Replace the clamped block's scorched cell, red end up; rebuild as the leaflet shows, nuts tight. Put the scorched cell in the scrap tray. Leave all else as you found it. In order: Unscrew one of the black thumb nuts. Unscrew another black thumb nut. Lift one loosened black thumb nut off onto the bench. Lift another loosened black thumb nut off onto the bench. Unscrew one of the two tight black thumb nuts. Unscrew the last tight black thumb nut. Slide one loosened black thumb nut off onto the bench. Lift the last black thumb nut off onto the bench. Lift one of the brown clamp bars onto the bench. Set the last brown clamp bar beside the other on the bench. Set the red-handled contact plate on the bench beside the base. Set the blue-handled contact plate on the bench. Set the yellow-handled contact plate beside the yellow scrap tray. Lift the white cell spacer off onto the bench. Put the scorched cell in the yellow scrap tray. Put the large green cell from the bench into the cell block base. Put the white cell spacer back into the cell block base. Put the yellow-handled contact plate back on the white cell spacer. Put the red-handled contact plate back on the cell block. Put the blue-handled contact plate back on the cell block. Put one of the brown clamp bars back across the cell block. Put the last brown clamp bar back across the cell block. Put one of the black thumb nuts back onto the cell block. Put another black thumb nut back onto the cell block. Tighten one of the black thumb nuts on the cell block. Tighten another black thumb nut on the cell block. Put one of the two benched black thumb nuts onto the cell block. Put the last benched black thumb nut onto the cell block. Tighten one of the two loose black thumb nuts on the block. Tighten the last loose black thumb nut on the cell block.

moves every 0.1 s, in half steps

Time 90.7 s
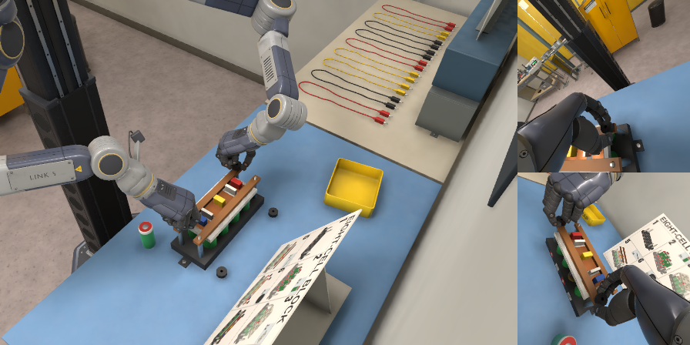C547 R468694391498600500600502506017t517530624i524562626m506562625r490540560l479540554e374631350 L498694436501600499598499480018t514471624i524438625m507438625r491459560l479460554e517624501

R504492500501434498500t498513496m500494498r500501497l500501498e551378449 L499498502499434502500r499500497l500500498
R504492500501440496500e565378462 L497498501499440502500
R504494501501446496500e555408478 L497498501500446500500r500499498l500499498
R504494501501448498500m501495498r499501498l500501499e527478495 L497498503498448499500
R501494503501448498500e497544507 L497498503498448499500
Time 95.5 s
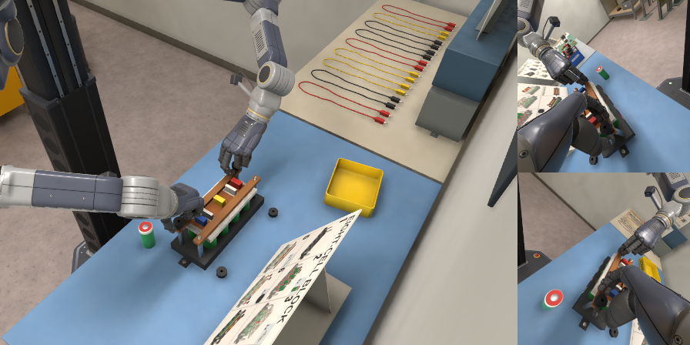C547 R468693391499600500553501585031t515524625i524570626m507570626r490541566l479539559e390617344 L498693437500600500573500569032t515476624i523430626m506430625r490460566l478461559e511627529

R501496503499580497500e478444490 L500500500500580500500
R502496501500568500500 L498500499500568500500
R500496500500556500500e497472497 L499500502500558500500
R499498502500552500500e473528505 L499500502500552500500
R499498502501556498500 L499498502501556498500
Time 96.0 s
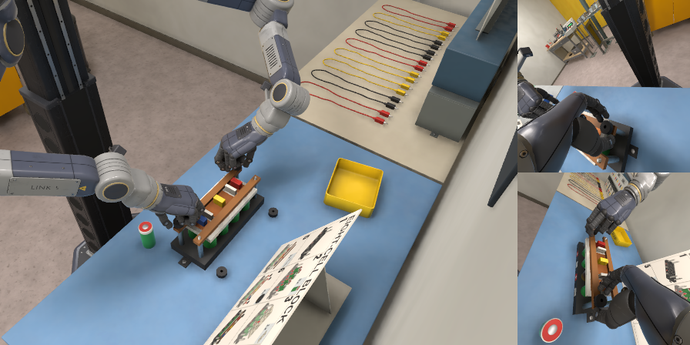C547 R468693391499600500591501541031t515524625i524570626m507570626r490541566l479539559e384610342 L498694437500600499599500515032t515476624i524430626m506430625r490460566l478461559e516626512

R499498497500564500500 L497498501501562498500e510484433
R498498495498568499500 L497498501500566500500
R497502497498578499500 L499500502500578500500e502480422
R495504502497594501500 L499502502501594498500
R498502506497604501500 L499500502501604498500e492474412
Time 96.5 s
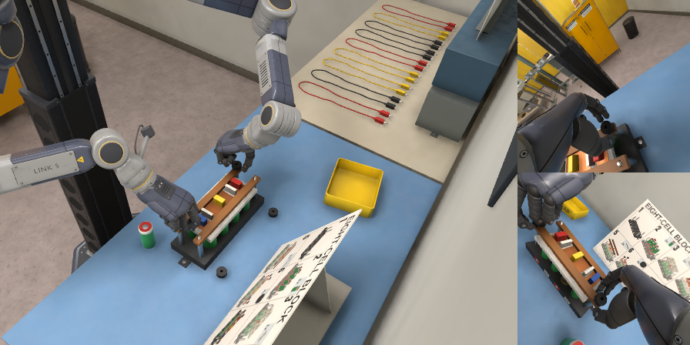C547 R467693391500600501594501466031t515524625i524570626m506570626r490541566l479539559e373642357 L498694437500600499582499442032t515476624i523430626m506430625r490460566l478461559e517621493

R501502503498608499500 L499500502500606500500
R499502504497580501500 L499500502500578500500
R496504505497536503500 L499500502501534498500e495486473
hold
R497502501499500502500 L497498501500500500500
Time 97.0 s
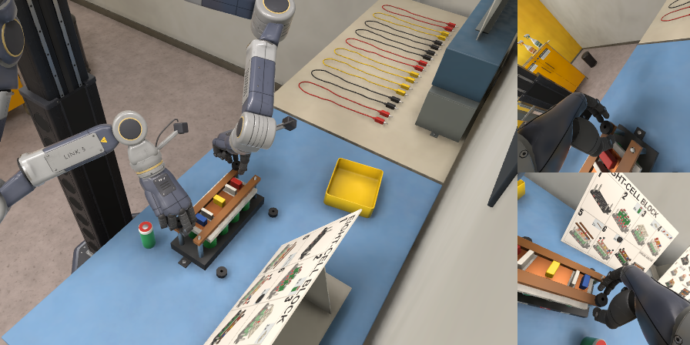C547 R468694391500600500568500427031t515524625i524570626m506570626r490541566l479539559e382660373 L498694437501600500547499412032t515476624i524430626m506430625r490460566l478461559e515616481

R497500501
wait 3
L499498502
hold
hold
Rt500502500i500497500m500499500 Lt500499500i500502500
R499498502t500506500i500493500m500494500 L500500500t500495500i500506500m500505500
R500498500499500497500
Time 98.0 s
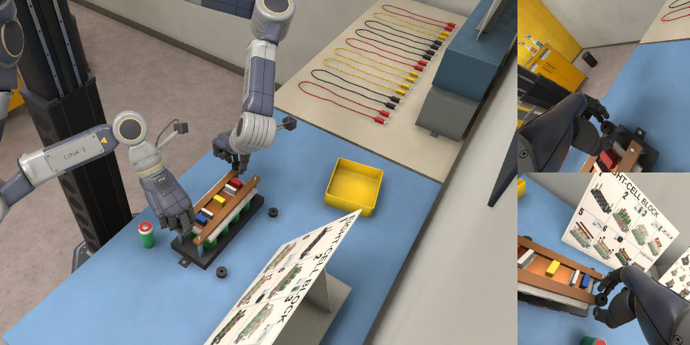C547 R468694391500600500569500427027t515526625i524567626m506568626r490541566l479539559e382660373 L498694437500600500548500412029t515475624i524432626m506431625r490460566l478461559e515617481

Rt500505500i499493500m500494500 Lt500495500i500506500m500505500
R497498501t500500499i499493500m500494500 L499498502500498500500t500496500i500506500m500505500
R497498501500498500500i500497499m500494499 Lt499501500i500506500m500505500
Rt500505499i500496499m500498499 L499500502500498500500t500499500i500503499m500501500
R497500503500498500500t501512498i499494498m499497498r500500498l500500498 Lt500493498i499504498m500502499r500500499
